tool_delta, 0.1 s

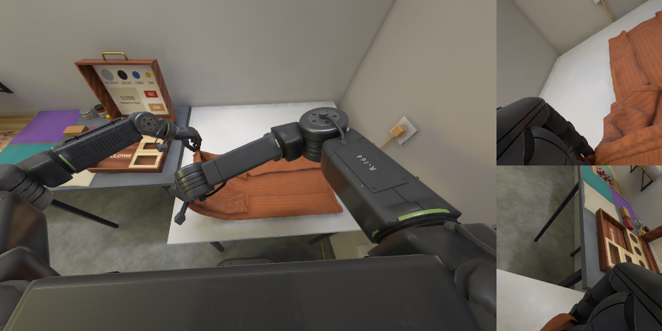R -189 500 201, 10 100 1, -90 9 44, 0, tips 13 29 106, 17 43 106, 4 41 107, -10 38 102, -23 75 92. L -202 502 416, 10 100 0, -82 8 -56, 4, tips 12 -28 106, 17 -44 106, 3 -45 107, -11 -38 102, -24 -40 92. Base. Head -3 56. Camera 1436, 0 83 55, 100 0 0

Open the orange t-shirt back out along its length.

R517527534501499498499t501520493i500488495m499493496r500501500l500500500 L484526533501500500496t502479492i499512495m501508496r500500500l500499500 B500500500
